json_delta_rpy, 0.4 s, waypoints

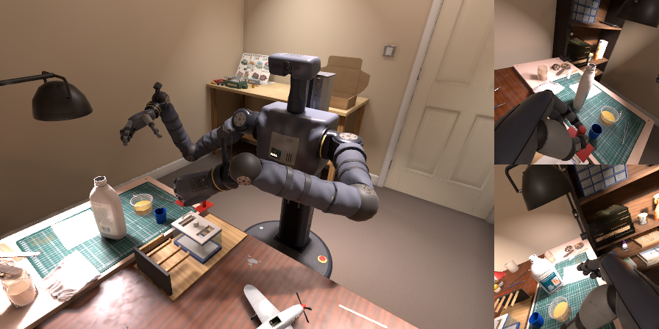R 488 -384 213, 40 76 -51, 89 -46 2, 96, tips 15 -12 123, 21 106 124, 4 106 125, -13 107 122, -28 104 102. L 595 -35 188, -34 -66 -66, -89 46 1, 3, tips 16 -33 125, 17 -57 126, 6 -44 65, -10 -42 57, -22 -41 53. Base. Camera 995 459 593, -72 -52 -47, -60 80 4

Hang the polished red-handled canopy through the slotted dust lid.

{"right": {"position": {"x": -0.1, "y": 0.1, "z": 0.1}}, "left": {"position": {"x": 0.8, "y": -0.6, "z": -22.2}, "rotation": {"roll": -0.4, "pitch": -1.7, "yaw": -1.8}, "grip": 0.00, "thumb": {"thumb_x": 0.6, "thumb_y": -8.3, "thumb_z": -2.1}, "index": {"index_x": 1.1, "index_y": 8.8, "index_z": -2.8}, "middle": {"middle_x": -0.1, "middle_y": 0.0, "middle_z": -0.2}, "ring": {"ring_x": -0.4, "ring_y": 0.5, "ring_z": 0.5}, "little": {"little_x": 0.3, "little_y": 0.0, "little_z": 0.0}}}
